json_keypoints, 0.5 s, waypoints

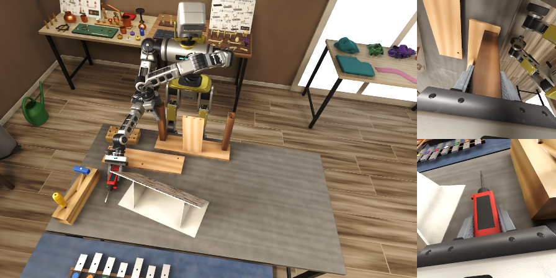R 727 -269 784, 85 4 -52, 5 -100 0, 42. L 406 -90 985, 0 34 -94, -100 0 0, 52. Base. Camera 1281 223 1921, -63 -2 -78, -13 99 8
{"right": {"points": [624.7, -273.4, 847.4, 725.2, -237.7, 784.4, 728.1, -299.4, 784.4]}, "left": {"points": [406.5, -131.0, 1097.2, 370.2, -90.0, 984.6, 442.1, -89.8, 984.4]}, "base": [0.0, 0.0, 0.000]}

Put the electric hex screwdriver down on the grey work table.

{"right": {"points": [623.7, -273.5, 846.8, 724.7, -242.9, 784.1, 727.1, -294.6, 784.2]}, "left": {"points": [405.7, -131.5, 1100.5, 374.8, -90.1, 987.9, 436.1, -90.4, 987.6]}, "base": [0.0, 0.1, 0.000]}
